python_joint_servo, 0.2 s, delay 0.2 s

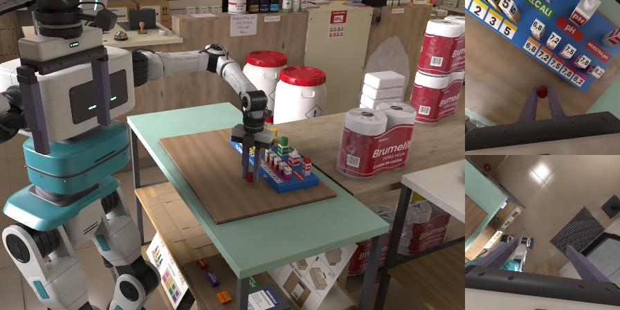R joints -20 142 43 74 -44 110 -158, 411 -332 457, 0 0 -100, 0 -100 0, 128. L joints 86 70 -97 108 -94 80 133, 420 355 43, 0 -1 -100, 100 8 0, 25. Torso joints 342. Base. Camera 986 -835 788, -42 79 -45, 87 49 3
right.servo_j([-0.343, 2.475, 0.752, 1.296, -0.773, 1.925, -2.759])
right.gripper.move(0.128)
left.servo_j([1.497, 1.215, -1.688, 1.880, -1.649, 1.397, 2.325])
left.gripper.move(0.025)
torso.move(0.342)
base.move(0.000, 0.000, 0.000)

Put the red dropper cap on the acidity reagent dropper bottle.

right.servo_j([-0.344, 2.476, 0.752, 1.295, -0.773, 1.925, -2.759])
left.servo_j([1.601, 1.231, -1.591, 1.696, -1.560, 1.579, 2.624])
left.gripper.move(0.017)
